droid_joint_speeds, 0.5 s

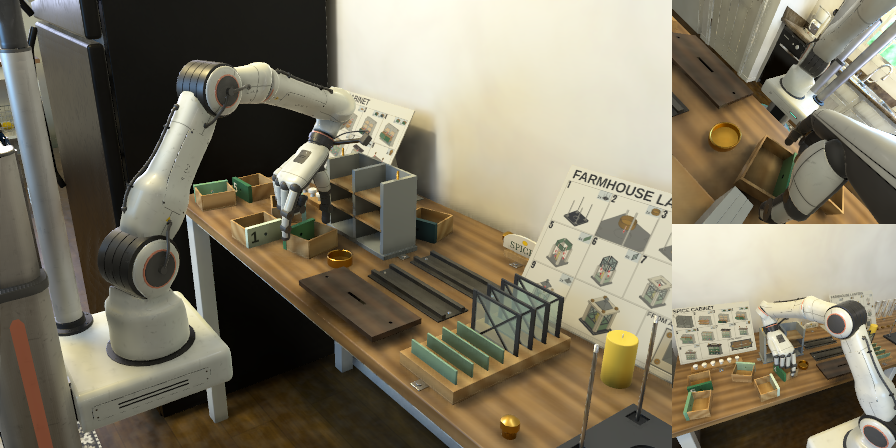R joints -20 30 82 -45 132 138, 507 158 58, 0 -1 -100, -97 -24 0, 76, tips 21 0 176, 21 133 178, 9 62 106, -14 57 94, -31 56 85. Torso joints 363. Base. Camera -219 -1158 694, 48 78 -39, 85 -53 -2

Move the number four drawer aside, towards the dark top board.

[0.00, 0.03, 0.04, 0.07, -0.11, 0.07, 0.44, 0.000, 0.000, 0.000, 0.000, 0.000, 0.000, 0.000, 0.000, 0.000, 0.000, 0.000, 0.000, 0.000, 0.000, 0.000, 0.000, 0.000, 0.000, 0.000]
